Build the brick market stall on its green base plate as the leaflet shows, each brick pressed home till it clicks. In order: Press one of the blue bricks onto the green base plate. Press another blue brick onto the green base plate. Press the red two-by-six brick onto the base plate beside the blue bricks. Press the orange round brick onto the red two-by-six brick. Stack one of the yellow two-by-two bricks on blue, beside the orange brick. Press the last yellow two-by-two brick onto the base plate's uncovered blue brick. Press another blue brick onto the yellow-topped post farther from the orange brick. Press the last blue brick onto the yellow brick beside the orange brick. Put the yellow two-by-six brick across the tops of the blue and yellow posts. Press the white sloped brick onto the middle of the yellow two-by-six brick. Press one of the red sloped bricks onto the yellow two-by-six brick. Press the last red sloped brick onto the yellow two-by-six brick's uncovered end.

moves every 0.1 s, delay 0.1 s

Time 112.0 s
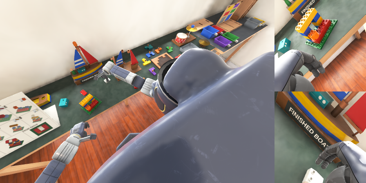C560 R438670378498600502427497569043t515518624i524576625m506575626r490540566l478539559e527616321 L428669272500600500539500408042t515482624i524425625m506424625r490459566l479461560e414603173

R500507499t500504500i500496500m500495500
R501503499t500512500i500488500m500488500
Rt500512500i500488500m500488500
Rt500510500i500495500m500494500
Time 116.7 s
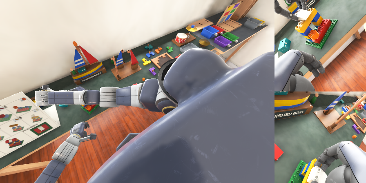C560 R415652325500600502555498583025t516526624i524567625m506566626r490542556l478541551e478599298 L428669272500600500539500408042t515482624i524425625m506424625r490459566l479461560e414603174

R502502500
hold
hold
R502505500
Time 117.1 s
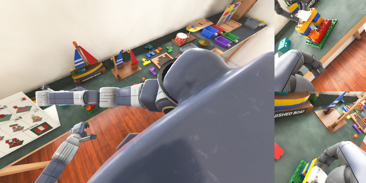C560 R415652325500600502555498583025t516526624i524567625m506566625r490542556l478541551e478599298 L428669272500600500539500408042t515482624i524425625m506424625r490459566l479461560e414603174

R502509500
R502512500
R502515500
R502515500t504536485i498481494m499481492
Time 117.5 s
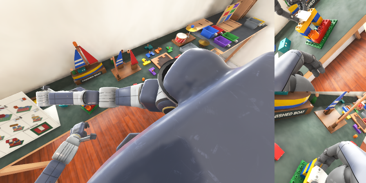C560 R414653325499600503555498583025t515526624i524566625m506566625r490542556l478541551e477599299 L428669272500600500539500408042t515482624i524425625m506424625r490459566l479461560e413603174

Rt504539483i497480493m499480491
R503515499t505540482
Ri497479493
R503513499m500479491
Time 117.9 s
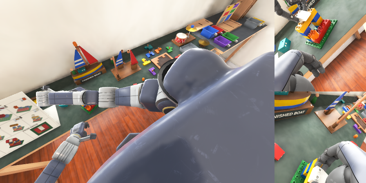C560 R413653326499600503555498583025t514526624i522566625m505566625r490542556l478541551e476598298 L428669272500600500539500408042t515482624i524425625m506424625r490459566l479461560e413603175

R504505499
R504498499
R503497499
Re501499504
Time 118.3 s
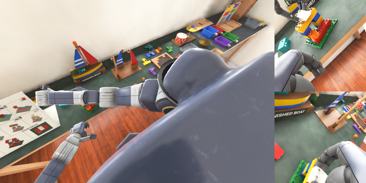C560 R415652325500600502555498583025t515526624i523566625m506566625r490542556l478541551e478599298 L428669272500600500539500408042t515482624i524425625m506424625r490459566l479461560e414603174

R503500499t504538484i498480493m499480491
R503505500t504537485i498481494m499481492
R502510500t504536485i498482494
R502514500t504535486m499482492
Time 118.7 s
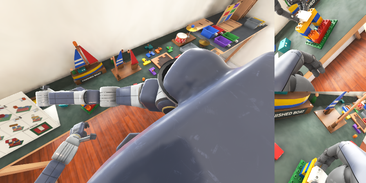C560 R415652325500600502555498583025t515526624i523566625m506566625r490542556l478541551e478599299 L428668272500600500539500408042t515482624i524425625m506424625r490459566l479461560e414602174

R503515500
hold
Rt504537484i498481493m499481492
Rt505539483i498480493m499480492
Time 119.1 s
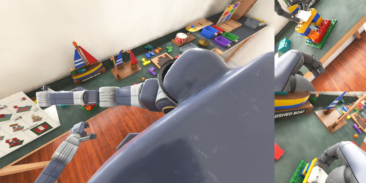C560 R414653325499600503555498583025t515526624i523566625m506566625r490542556l478541551e477599299 L428668272500600500539500408042t515482624i524425625m506424625r490459566l479461560e413603175

R503513500t505540482m499480491
R503505500
R503497500
R503496500
R502498500
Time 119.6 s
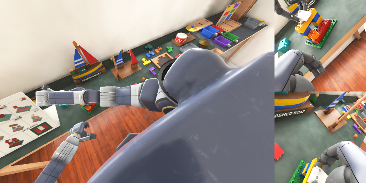C560 R415652325500600502555498583025t515526624i523566625m504566625r490542556l478541551e478599299 L428668272500600500539500408042t515482624i524425625m506424625r490459566l479461560e414602174

R502501499
R502505499t505539483m501481492
R501510500
R501514500
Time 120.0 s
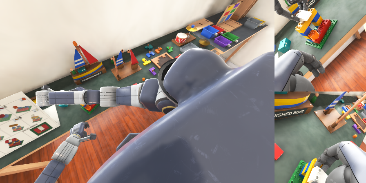C560 R415653325500600502555498583025t515526624i523566625m505566625r490542556l478541551e478599299 L428668272500600500539500408042t515482624i524425625m506424625r490459566l479461560e414602174

R502514500
R502514500
hold
hold
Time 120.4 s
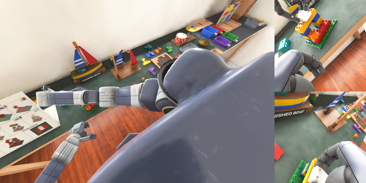C560 R414653326499600503555498583025t515526624i523566625m506566625r490542556l478541551e477598299 L428668272500600500539500408042t515482624i524425625m506424625r490459566l479461560e413603175

R502505500
R501497500
R500497500
R500498500500499500500
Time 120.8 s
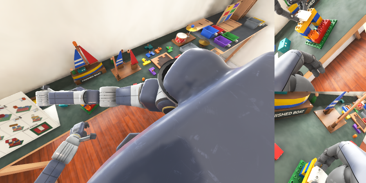C560 R415652325500600502555498583025t515526624i523566625m506566625r490542556l478541551e478599299 L428668272500600500539500408042t515482624i524425625m506424625r490459566l479461560e413603174

R502501499t504537484i498481493
R502505500
R502509500t504536485i498482494m499481492
R502514500
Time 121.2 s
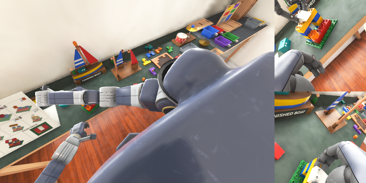C560 R414653325500600502554498584025t515526624i524566625m506566625r490542556l478541551e478598299 L428668272500600500539500408042t515482624i524425625m506424625r490459566l479461560e414602174

R502514501
hold
R503514500t505538484i497481494
R503514500
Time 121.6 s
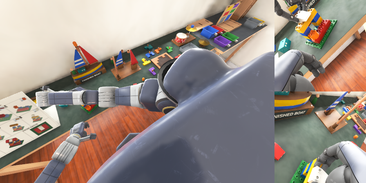C560 R413653326499600503554498584025t514526624i524566625m506566625r490542556l478541551e476598299 L428668272500600500539500408042t515482624i524425625m506424625r490459566l479461560e413603175

Rt505539483i497480493m500480491
R503516500
R503517500
hold
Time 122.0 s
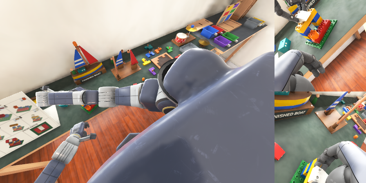C560 R413653326499600503554498584025t514526624i523566625m507566624r490542556l478541551e476598299 L428668272500600500539500408042t515482624i524425625m506424625r490459566l479461560e413603175

Rt506540482
hold
hold
R503506500
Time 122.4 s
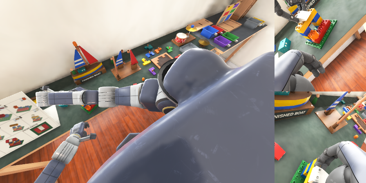C560 R413653326499600503554498584025t513526624i524565625m508566624r490542556l478541551e476598299 L428668272500600500539500408042t515482624i524425625m506424625r490459566l479461560e413603175

R503498500499501500500
R503497500500504501500
R504498500500507502500
R504501499500505502500t506539483i497481493
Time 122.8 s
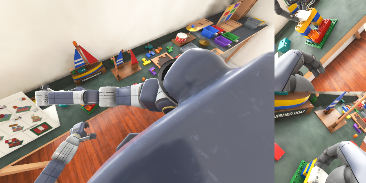C560 R415652325499600503557498582025t514526624i524566625m508566625r490542556l478541551e478598298 L428668272500600500539500408042t515482624i524425625m506424625r490459566l479461560e414602174

R503505499
R502509500t505538484m497480492
R502513500500500500500
R502513500
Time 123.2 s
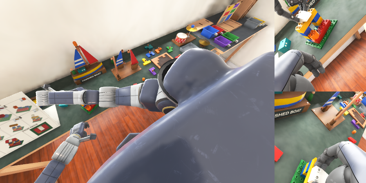C560 R414653325497600503560499580025t514526624i523566625m508566625r490542556l478541551e477598298 L428668272500600500539500408042t515482624i524425625m506424625r490459566l479461560e414602174

hold
Rt507539483
hold
R503510499
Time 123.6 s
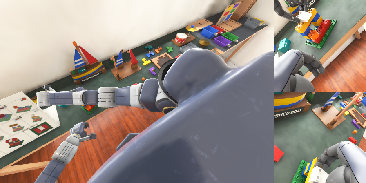C560 R414654326497600504560499580025t513526624i523566625m505566625r490542556l478541551e477598298 L428668272500600500539500408042t515482624i524425625m506424625r490459566l479461560e413603174

R503505499
R503500499t505531489i499485495m500484494
R503500499t501511498i500495499m500494499
R503500499t500499500i500501500m500501500
Rt500498500i499502500m499502500
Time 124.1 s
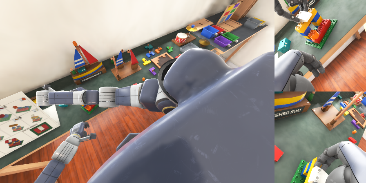C560 R415653325498600503560499580026t513525624i524566625m506567625r490542556l478541551e478598298 L428668272500600500539500408042t515482624i524425625m506424625r490459566l479461560e414602174

Rt500498500i499503500m499503500
Rt500497500i500504500m500504500
Rt501493500i500508500m500508500r500500503l500499501
Rt502495500i501506500m501506500r500499504l501498505
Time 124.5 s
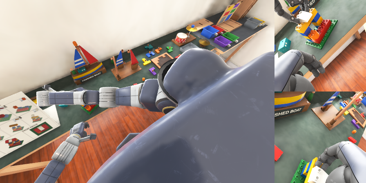C560 R415654325498600503560499580032t513522624i523569625m505570625r490542556l478541551e478599298 L428668272500600500539500408042t515482624i524425625m506424625r490459566l479461560e414602174

Rr500498507l500499504
Rt501500500r500499504l500499503
R502498500r500500504l500500502
R501488500500497498500r500500502
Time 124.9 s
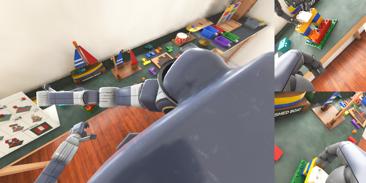C560 R415654325498600503560499580043t515517624i524575625m506576625r490541562l478540555e478599298 L428668272500600500539500408042t515482624i524425625m506424625r490459566l479461560e414602174

R500480501500495496500t500504500i500497500m500496500r500499503l501499504
R498485501500496497500t500505500i500496500m500495500
R497495500i500496500m500495500
R498499499t500504500i500496500m500495500r500500501
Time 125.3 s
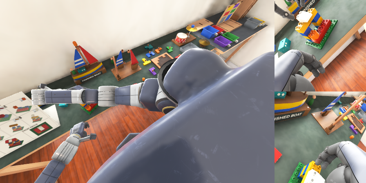C560 R414648325501600503556497583037t515520624i524573625m506573625r490540565l479539559e477597299 L428668272500600500539500408042t515482624i524425625m506424625r490459566l479461560e414602174

R500500500t500503500i500496500m500495500
R501502500t500503500i500496500m500495500
R501505500t500503500i500496500m500495500
R501508500t500504500i500496500m500495500
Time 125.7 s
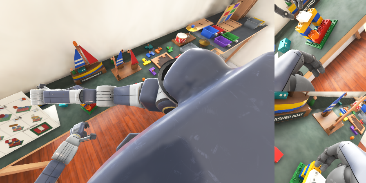C560 R414648325502600503556497583028t515524624i524568625m506567625r490540566l479539560e476596298 L428668272500600500539500408042t515482624i524425625m506424625r490459566l479461560e414602174

R502510500i500496500m500495500
R502510499t500504500i500496500m500495500
R501512499t500504500i500496500m500501501
R501512498t500499500i500496500
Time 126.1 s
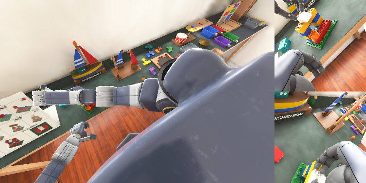C560 R413651326502600504556496583020t515527624i524563625m506562624r490540566l479539560e475596298 L428668272500600500539500408042t515482624i524425625m506424625r490459566l479461560e413603174

R501512498i500496500m500503502
Ri500496500m500503502
Ri500495500m501504502
R502510499i500495500
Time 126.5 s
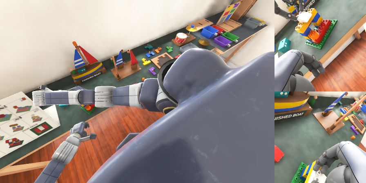C560 R413651326502600504556495583018t515528624i524559625m506562623r490540566l479539560e474595297 L428668272500600500539500408042t515482624i524425625m506424625r490459566l479461560e413603174

R502504499i500495500m501505503
R502499499t500498500i500506500m500506503
R502499499t500490500i500520499m500514503
Rt500491500i499526498m500516503
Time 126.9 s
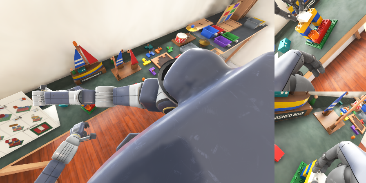C560 R413651325502600503556496583018t515527624i524555626m506564623r490540566l479539560e475595297 L428668272500600500539500408042t515482624i524425625m506424625r490459566l479461560e413603174

R503500500t500494500i499516499m500516502
Ri499504500m500503500
Ri500498501m500497499
R502498500m500495500
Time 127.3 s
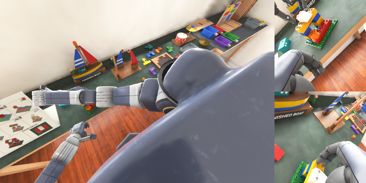C560 R413651325502600503556497583046t515518624i523577625m506581626r490540566l479539560e476596297 L428668272500600500539500408042t515482624i524425625m506424625r490459566l479461560e414602174

R501490500m500497500
R503481502500499500500
R513480507500494500500
R525485513500488500500e530524524
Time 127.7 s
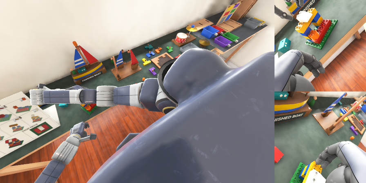C560 R414647325502600503555497583043t515518624i524576625m506576625r490540566l479539560e476596299 L428668272500600500539500408042t515482624i524425625m506424625r490459566l479461560e414602174

R534489517500483500500
R539491518500478500500
R540493517500475500500
R539494516500472500500
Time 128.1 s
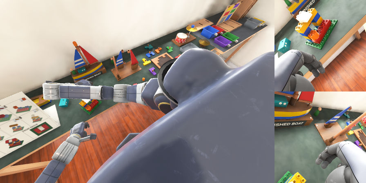C560 R427641332501600503533497594043t515518624i524576625m506576625r490540566l479539560e494609309 L428669272500600500539500408042t515482624i524425625m506424625r490459566l479461560e414603174

R538496515500471500500
R537499514500471500500
R536500514500471500500e554519487
R535501513500471500500
